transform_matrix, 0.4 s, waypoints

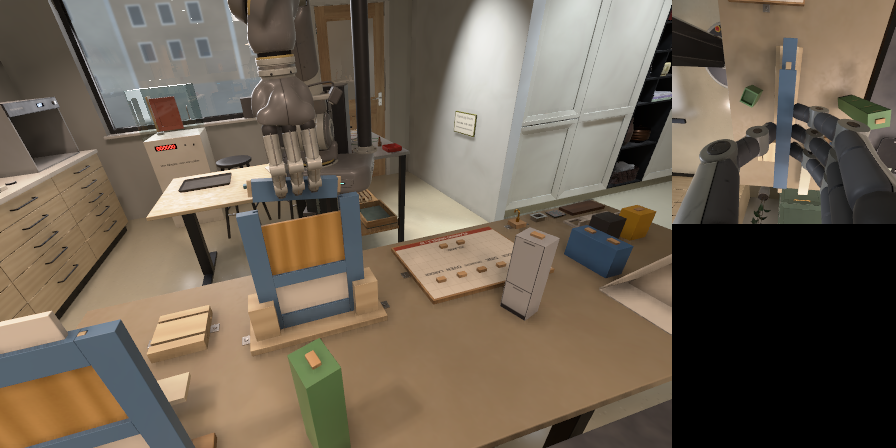R 539 80 366, -3 -1 -100, 91 41 -3, 13, tips 0 -19 175, 30 18 178, 0 17 178, -30 17 178. Base. Camera 1051 260 554, -86 -19 -47, -16 98 -9
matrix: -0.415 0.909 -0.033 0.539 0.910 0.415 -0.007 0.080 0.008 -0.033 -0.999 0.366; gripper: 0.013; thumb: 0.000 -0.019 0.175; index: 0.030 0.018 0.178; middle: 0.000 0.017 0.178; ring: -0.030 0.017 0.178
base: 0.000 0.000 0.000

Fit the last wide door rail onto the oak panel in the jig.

matrix: -0.415 0.909 -0.033 0.538 0.910 0.415 -0.006 0.083 0.008 -0.032 -0.999 0.355; gripper: 0.000; thumb: 0.000 0.004 0.165; index: 0.030 0.004 0.172; middle: 0.000 0.001 0.171; ring: -0.030 0.003 0.173
